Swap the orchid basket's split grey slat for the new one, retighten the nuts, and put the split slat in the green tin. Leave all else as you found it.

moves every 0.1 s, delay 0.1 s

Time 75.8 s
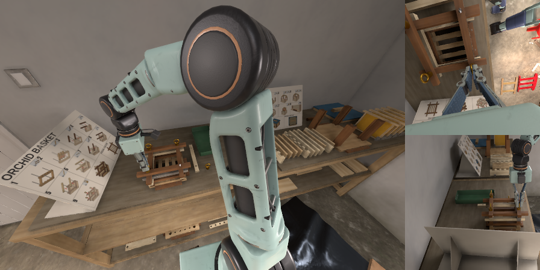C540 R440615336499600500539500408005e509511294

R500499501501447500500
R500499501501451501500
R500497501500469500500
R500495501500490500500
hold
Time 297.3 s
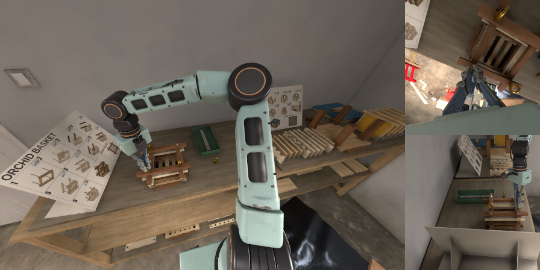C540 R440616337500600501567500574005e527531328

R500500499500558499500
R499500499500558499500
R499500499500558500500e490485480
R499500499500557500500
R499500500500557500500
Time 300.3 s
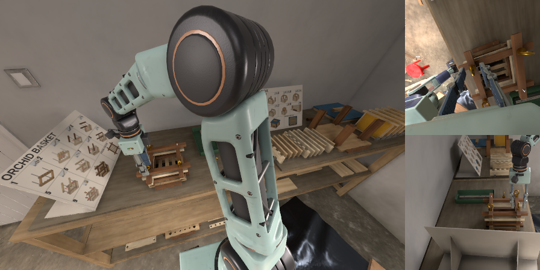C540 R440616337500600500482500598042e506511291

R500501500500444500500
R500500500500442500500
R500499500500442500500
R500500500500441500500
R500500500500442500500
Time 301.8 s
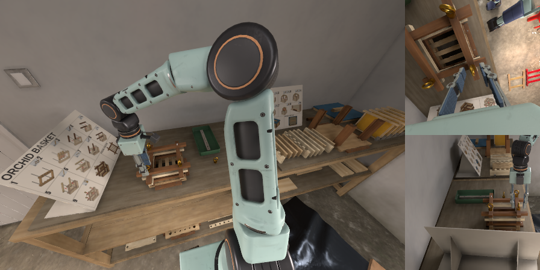C540 R440616337500600501526501403042e517515306

R500500500500442500500
R500501500500442500500e510513522
R500501500500442500500
R500500500500442500500
R500500500500443500500
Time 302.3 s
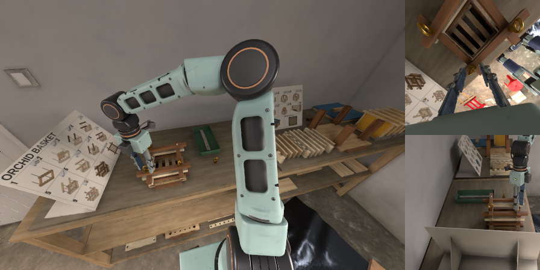C540 R440616337500600501598500480042e522521316

R500500500500443500500e509520524
R500500500500442500500
R500501500500442500500
R500501500500447500460
R499500499500468500460
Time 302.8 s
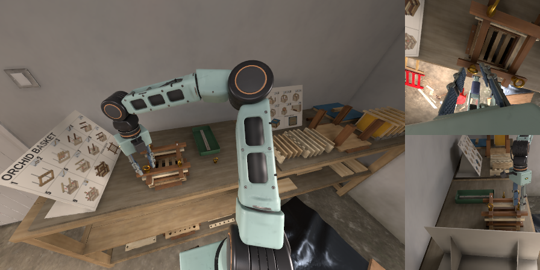C540 R440616337500600501561500579042e527532329

R499500499500489500460
R500500500
hold
hold
R500500500500500500466
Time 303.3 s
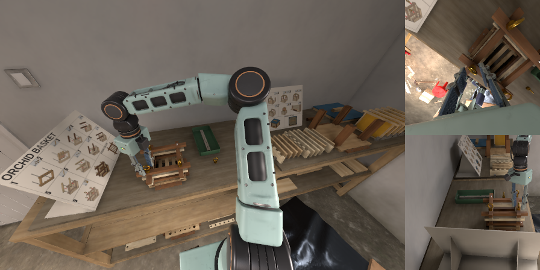C540 R440616337500600501536500593034e528535331

hold
hold
hold
hold
hold
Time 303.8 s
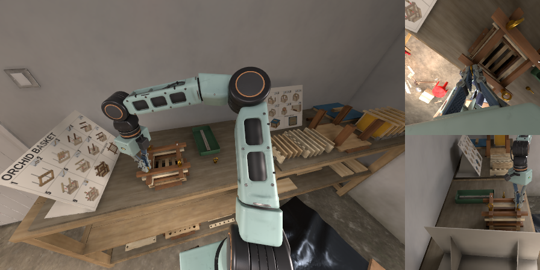C540 R440616337500600501536500593005e528535331

hold
hold
R499499499
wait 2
R499499499500524500500
R499499499500549500500e494483484
R499499499500557500500
R499499499500558500500
R499499499500558500500
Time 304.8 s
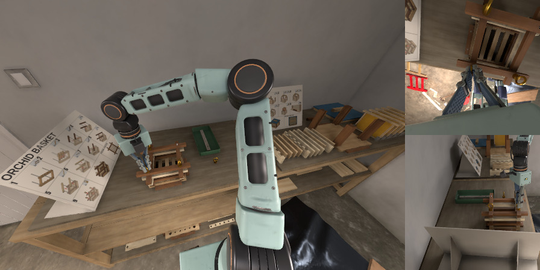C540 R440616337500600501582500558005e526529325

R499499499500558500500
R500499500500558500500
R500499500500558500500e490487481
R500499500500558500500
R500500500500557500500
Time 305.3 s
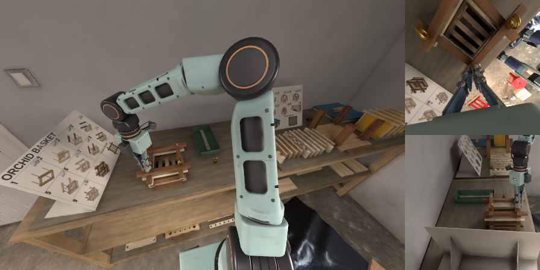C540 R440616337500600501588501452005e521519313

R500500500500558500500
R500500500500558500500
R500500500500558500500
R500500500500558500500
R500500500500559500500e493496489
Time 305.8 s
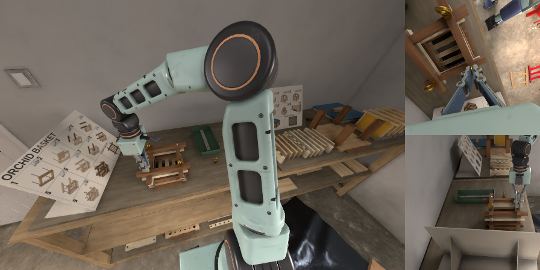C540 R440616337500600501497501400005e515514303

R500500499500558500500
R500500499500558500500
R500500499500558500500
R500500499500558500500
R500500499500558500500
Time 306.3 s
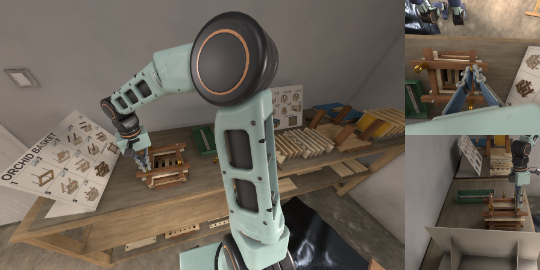C540 R440616337500600501409500458005e511512297

R500500499500558500500
R500500499500558500500e496499495
R500500499500557500500
R500500500500558500500
R500500500500558500500
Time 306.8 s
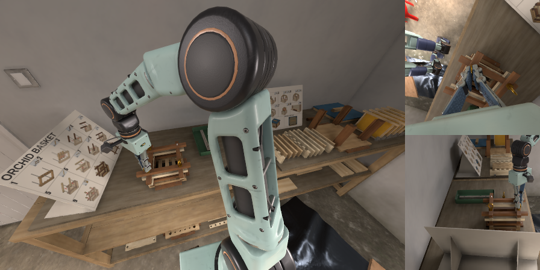C540 R440616337500600501422499563005e508511293

R500500500501554500536
R500500500500533499500
hold
R500501501500501500500
R501500500
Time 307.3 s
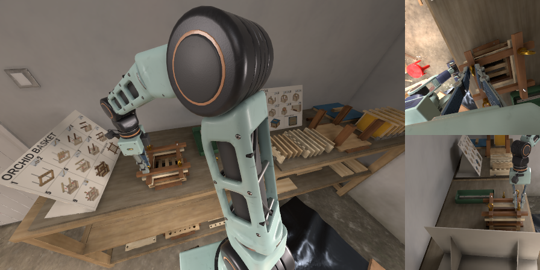C540 R440616337500600500485500599023e505511291

hold
R500500500500496500500
R500500500500476500500
R500500500500454500500
R500500500500444500500
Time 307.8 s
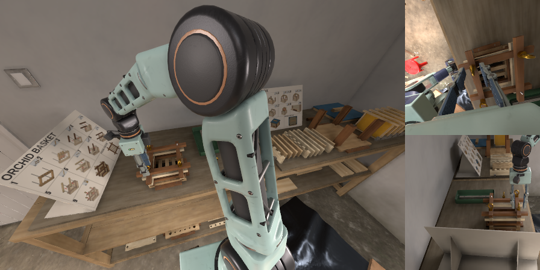C540 R440616337500600500470500595042e506511291

R500500500500442500500e506501509
R500500500500441500500
R500500500500442500500
R499500500499443500500
R500500500499443500500
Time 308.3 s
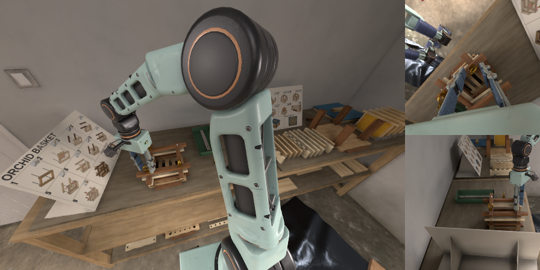C540 R440616336500600501401500516042e509511295

R500500500500442500500
R500500500500442500500
R500500500500443500500e508505513
R500500500500442500500
R500500500500442500500
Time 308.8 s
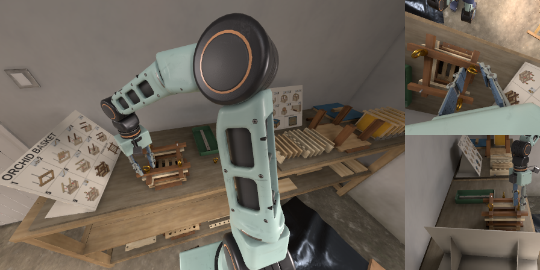C540 R440616337500600501441500419042e513513300

R499500500500442500500
R500500500500442500500
R501500500500443500500
R500500500500442500500e510510519
R499501500500443500500
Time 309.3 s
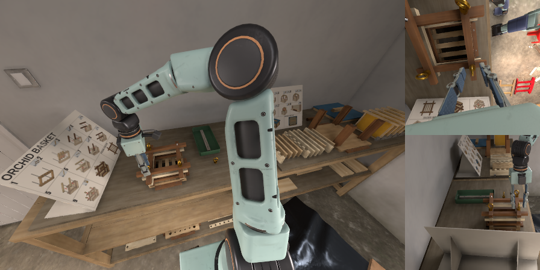C540 R440616337500600501546501411042e517516307

R500501500500442500500
R500500499500442500500
R500500500500443500500e510516523
R500500500500442500500
R500500500500443500500
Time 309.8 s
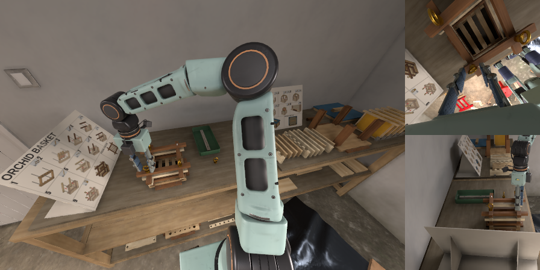C540 R440616337500600501600500502042e523523319

R500500500500443500500
R500501500500443500500e506523523
R500501500500446500460
R500500500500467500460
R500500499500489500460
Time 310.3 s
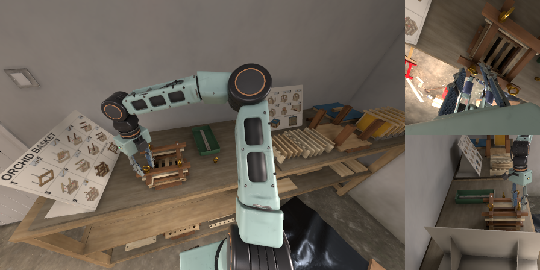C540 R440616337500600501545500589042e527534330

R500500500500499500465
hold
R499500499
hold
hold
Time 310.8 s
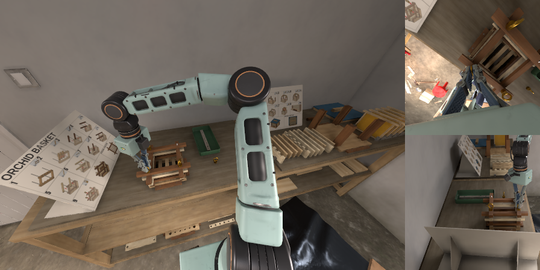C540 R440616337500600501537500593005e527535331

hold
hold
R499500499500524500500
R499500499500549500500
R499500499500557500500
R500500499500558500500e492481480
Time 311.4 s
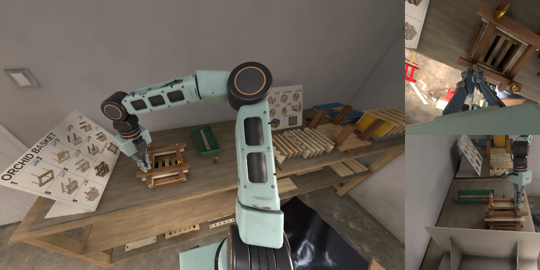C540 R440616337500600501567500574005e526530327

R500500499500558500500
R499500499500558500500
R499500499500557499500
R499500499500558500500
R499500499500558500500
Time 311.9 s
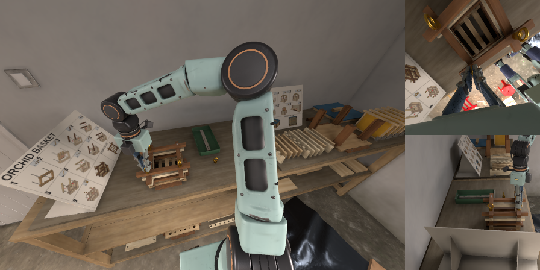C540 R440616337500600501596500473005e521521315

R499500499500557500500e490491483
R499500499500557500500
R499500500500558500500
R499500500500558500500
R499501500500559500500
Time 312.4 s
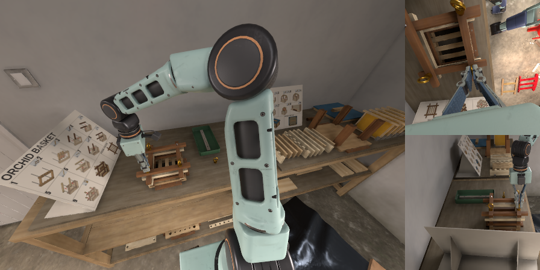C540 R440616337500600501519501402005e516515305

R499501500500558500500
R499501500500557500500
R499501500500557500500e494497493
R499501501500558500500
R500501501500558500500
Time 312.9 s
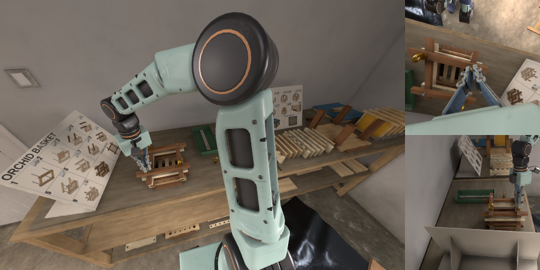C540 R440616336500600501420500440005e511512298

R500501501500558500500
R500501501500558499500
R500501501500558499500
R500501501501558500500
R500501501501558500500
